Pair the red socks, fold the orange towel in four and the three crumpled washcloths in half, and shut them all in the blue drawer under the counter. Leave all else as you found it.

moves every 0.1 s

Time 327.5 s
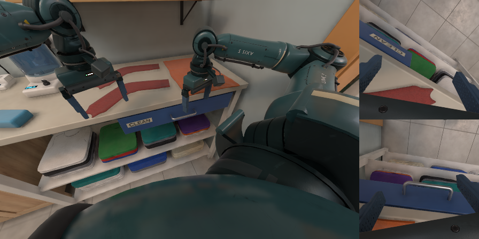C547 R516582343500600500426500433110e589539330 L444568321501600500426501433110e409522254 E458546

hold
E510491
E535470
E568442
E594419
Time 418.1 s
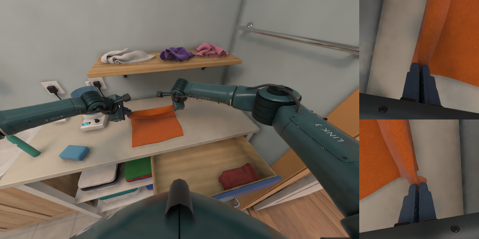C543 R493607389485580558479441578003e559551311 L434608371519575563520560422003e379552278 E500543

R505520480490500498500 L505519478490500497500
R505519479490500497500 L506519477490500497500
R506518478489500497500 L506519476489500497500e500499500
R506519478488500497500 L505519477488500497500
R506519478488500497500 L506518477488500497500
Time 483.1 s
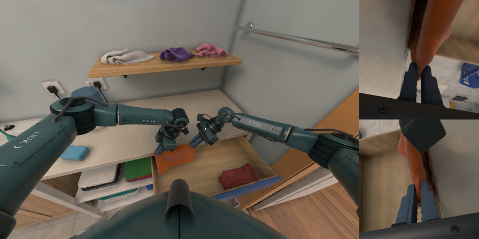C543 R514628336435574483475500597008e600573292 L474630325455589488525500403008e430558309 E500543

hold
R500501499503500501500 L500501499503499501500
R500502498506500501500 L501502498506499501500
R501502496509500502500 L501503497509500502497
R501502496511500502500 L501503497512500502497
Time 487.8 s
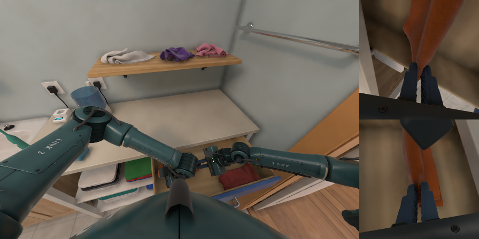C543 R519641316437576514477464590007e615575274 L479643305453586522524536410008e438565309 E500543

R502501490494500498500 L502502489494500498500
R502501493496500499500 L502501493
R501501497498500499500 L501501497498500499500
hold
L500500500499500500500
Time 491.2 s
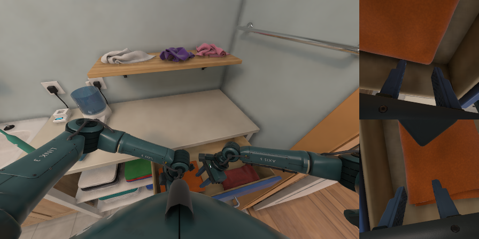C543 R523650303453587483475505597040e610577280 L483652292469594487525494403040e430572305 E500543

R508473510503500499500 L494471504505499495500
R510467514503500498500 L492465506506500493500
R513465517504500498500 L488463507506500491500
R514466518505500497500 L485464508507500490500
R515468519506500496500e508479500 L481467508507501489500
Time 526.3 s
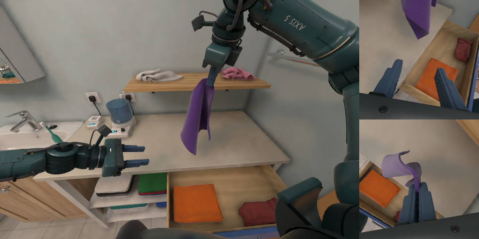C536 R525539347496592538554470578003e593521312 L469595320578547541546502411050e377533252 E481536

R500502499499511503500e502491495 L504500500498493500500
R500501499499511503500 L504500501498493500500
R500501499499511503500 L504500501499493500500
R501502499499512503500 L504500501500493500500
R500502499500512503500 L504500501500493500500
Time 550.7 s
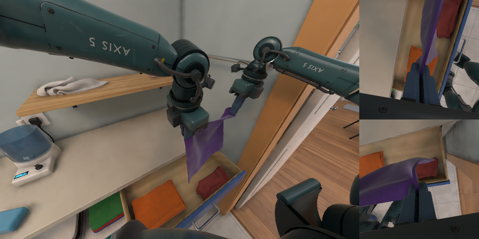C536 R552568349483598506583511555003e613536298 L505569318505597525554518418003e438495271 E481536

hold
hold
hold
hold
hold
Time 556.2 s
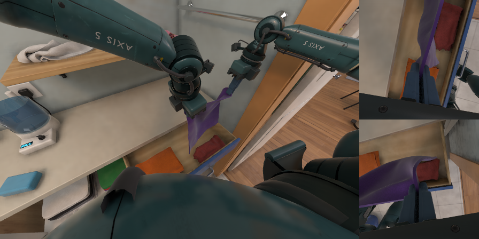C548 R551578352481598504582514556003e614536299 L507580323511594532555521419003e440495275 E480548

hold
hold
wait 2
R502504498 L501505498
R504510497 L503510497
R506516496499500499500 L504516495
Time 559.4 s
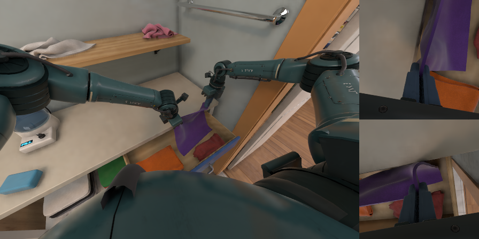C549 R537619375483599499582514555003e591543320 L492621345508592537554528420003e433530290 E480549

R494506510 L493506510503500502500e497510501
R496505507 L496504507e496511501
R498503504 L497502504e496506500
L499500501501500500500e498502500
hold
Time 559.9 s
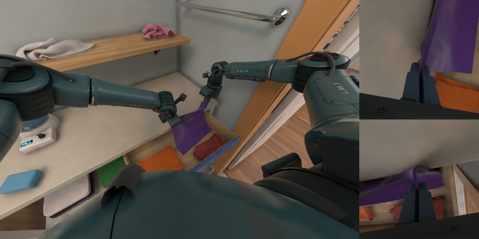C549 R535621378483599499582514555003e588544322 L491622348506592540553530421003e432534291 E480549

hold
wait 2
R500504500500499500500 L499504500
R500510501 L499509500501499501500
R501516501500498500500 L500515500502499502500e504513502
R501519501 L501518500503499502500e503519502
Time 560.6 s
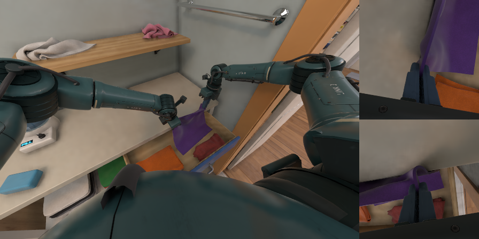C549 R535625378483599499581514556003e587546323 L490626348505591541554532422003e433537291 E480549

R501521500500498500500e494507503 L501520499504498502500e504520502
R501522500500498499500 L501520498504498502500
R501520500501498499500 L502520497503498503500e503524500
R502521499501498500500 L502520497502497503500e502529499
R502521499500497500500 L504519495502496503500e503529498
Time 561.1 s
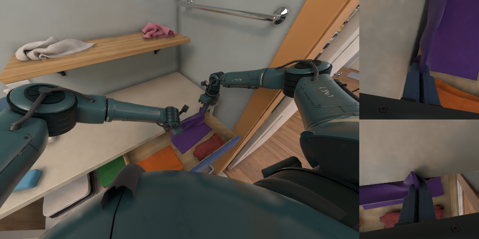C549 R536634378484599499579514559003e585550324 L491636347499589545555538426003e434548292 E480549

R502524500500497500500 L506518494502496503500
R501525500500497499500 L507519493501496503500e510520498
R500519501501497500500 L507517492501497503500e509521497
R501515498 L507516489500497503500e509521496
R503514496501498500500 L508515488500497502500e509519496
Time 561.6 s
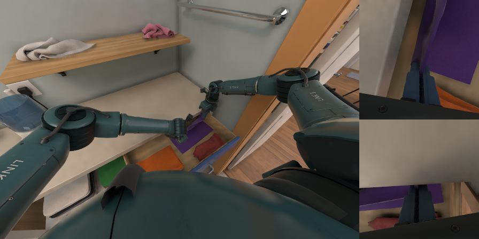C549 R537644377484599498576514563003e583555324 L495645342492588546558542430003e439560290 E480549

R505514494500498500500 L509514488499497502500e508519495
R507513491500498500500 L509514487499497502500e509517495
R508512489500498500500 L510513485499497502500
R509511488500498500500 L510512485499497501500
R508510489 L509510487499498501500
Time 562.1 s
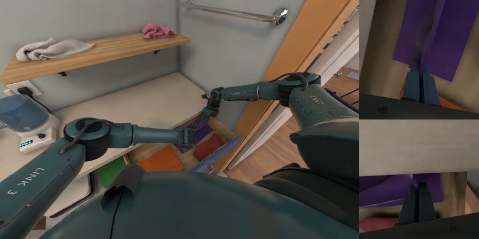C549 R540651372484599497574514566003e585557322 L500652335487589544560542432003e444568288 E480549

R507507490500498500500 L507508489499498501500e507511496
R506505492 L505506491e504511496
R504503494 L504504493500499501500e503510496
R503502497 Le502507497
hold
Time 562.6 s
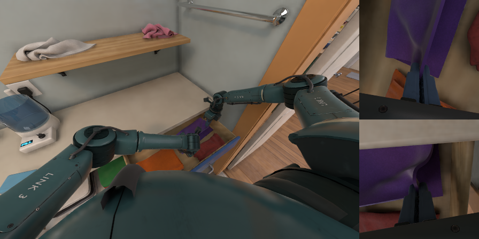C549 R543654368484599497573514567003e588557321 L503655331485589543561543433003e447573286 E480549

hold
L500501500
R500500500500500500532 L500501500500499500540
L500500499500500500540
R500500499 L501500499500500500538
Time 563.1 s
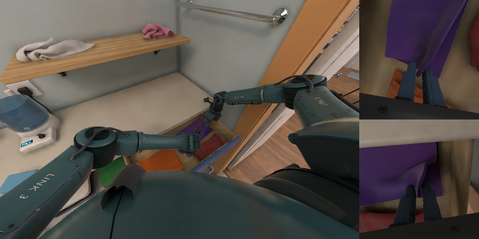C549 R543654368484599497573514567016e588557321 L503655331484589543561543433016e447573286 E480549

hold
L500500500
hold
hold
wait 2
R501499499 L501499499
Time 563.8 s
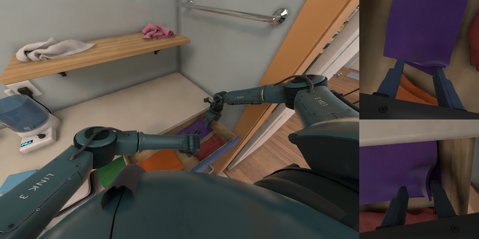C549 R543654368484599497573514567035e588557321 L503655331484589543561543433045e447573286 E480549

R502498499 L501498498
R503496499 L502495498
R502492499 L501492498
R502485499 L501485498
R502478498 L501478498
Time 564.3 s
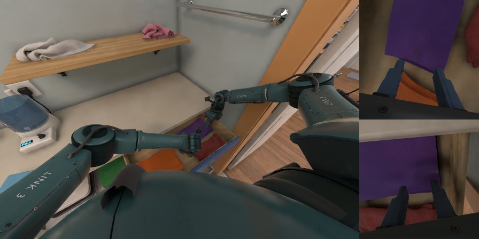C549 R544650367484599497573514567035e591555320 L503652330484589543561543433045e446571287 E480549

R501475498501500501500 L499476498499501498500
R499473497502500502500 L496476497498502497500
R497468496503501503500 L492470495497503496500
R496461494504501504500 L489463494496504494500
R495458493506501505500 L485461493497506492500
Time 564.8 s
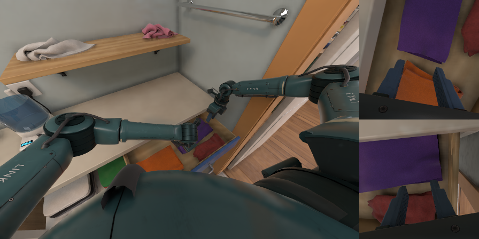C549 R544634365480598502573513567035e599548314 L501636328492591540560536429045e435563289 E480549

R493459492507501505500 L482462493498506491500
R490461491508501505500 L479463494499506490500
R488464491509501505500 L477465496499506490500
R488470490508501505500 L477471497499506491500
R488476491506501504500 L479477498499505492500
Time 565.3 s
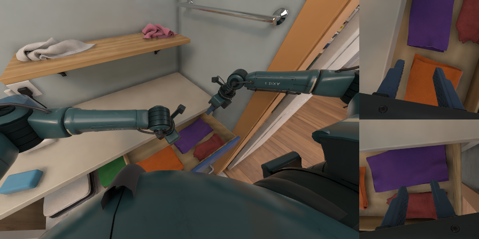C549 R539615360472594517573510567035e609543305 L490618325512592538557525422045e412553285 E480549

R490483493504500503500 L483483499499504494500
R493489495503500502500 L488489499499503496500
R497495498502500501500 L494495500
R499498500 L498498500
hold
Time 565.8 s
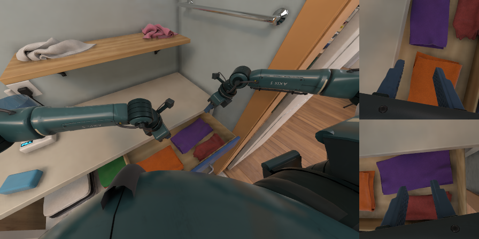C549 R536609358469592522574508567035e611543303 L484612325520591536555520419045e403551280 E480549

hold
B500500502
B500500511
B500500528
B500500545
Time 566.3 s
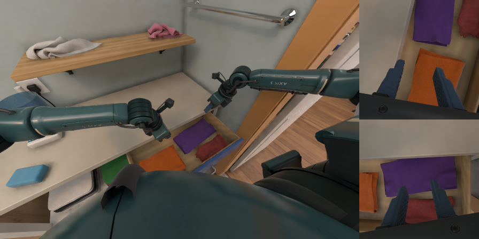C549 R535610358469592522573508567035e612543301 L484612325520591536555520419045e404551282 E480549

B500500552
B500500548
B500500534
B500500515
B500500503
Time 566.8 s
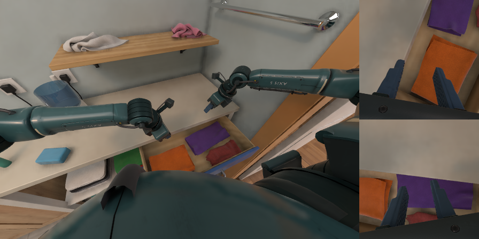C549 R536610358469593522574508567035e611543303 L484612325520591536555520419045e403551280 E480549

B500500501
B500500504
B500500506
B500500508
B500500510
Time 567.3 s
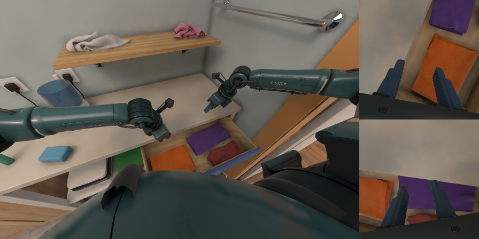C549 R536610358469592522573508567035e611543303 L484612325520591536555520419045e403551281 E480549

B500500511
B500500512
B500500513
B500500515
B500500516
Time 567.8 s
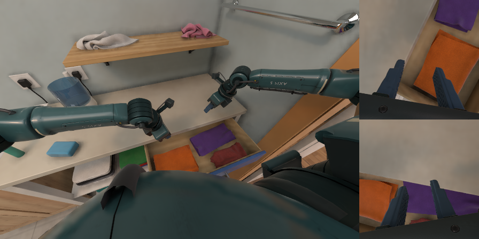C549 R536610358469592522573508567035e612543303 L484612325520591536555520419045e403551281 E480549

B500500517
B500500517
B500500517
B500500518
B500500519
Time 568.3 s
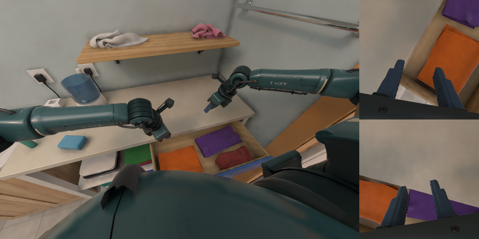C549 R536610358469592522573508567035e612543302 L484612325520591536555520419045e403551281 E480549

B500500518
B500500518
B500500518
B500500517
B500500516
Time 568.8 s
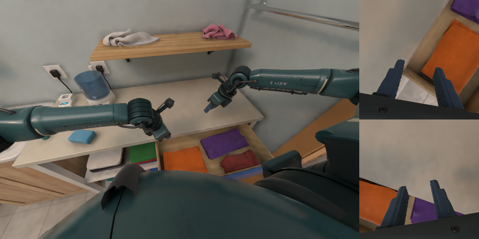C549 R536610358469592522573508567035e612543303 L484612325520591536555520419045e403551281 E480549

B500500515
B500500515
B500500514
B500500512
B500500510
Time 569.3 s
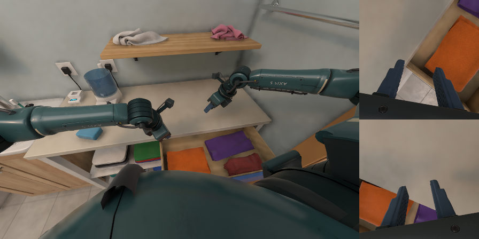C549 R536610358469592522573508567035e611543303 L484612325520591536555520419045e403551281 E480549

B500500509
B500500508
B500500506
B500500504
B500500502
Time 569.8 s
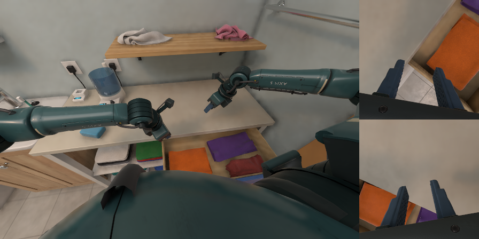C549 R536610358469592522573508567035e611543303 L484612325520591536555520419045e403551280 E480549

hold
B500500502
B500500503
B500500504
B500500505
B500500507
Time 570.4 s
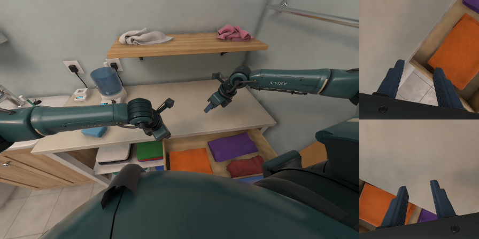C549 R536610358469592522573508567035e611543303 L484612325520591536555520419045e403551280 E480549

B500500508
B500500508
B500500509
B500500509
B500500508
